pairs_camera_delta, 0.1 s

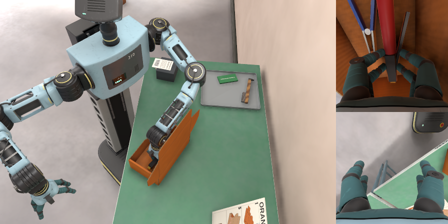R -413 320 971, 0 57 82, 73 -57 39, 112, tips 19 -66 131, 19 66 131, -19 66 131, -19 -66 131. L -44 222 1277, 1 57 82, 70 58 -41, 26, tips 18 22 130, 19 -21 130, -19 -18 130, -19 16 129. Base. Camera 1220, 0 -57 -82

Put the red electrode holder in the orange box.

R: position x=+0 y=+0 z=+0 thumb thumb_x=+0 thumb_y=+0 thumb_z=+0 middle middle_x=+0 middle_y=+0 middle_z=+0 ring ring_x=+0 ring_y=+0 ring_z=+0 | L: position x=+0 y=+10 z=+16 rotation rx=-0.2 ry=+0.0 rz=-0.1 grip=-14 thumb thumb_x=+0 thumb_y=-6 thumb_z=-2 index index_x=+0 index_y=+8 index_z=-3 middle middle_x=+0 middle_y=+7 middle_z=-3 ring ring_x=+0 ring_y=-8 ring_z=-3 | base forward=+0 left=+0 turn_left=+0.0
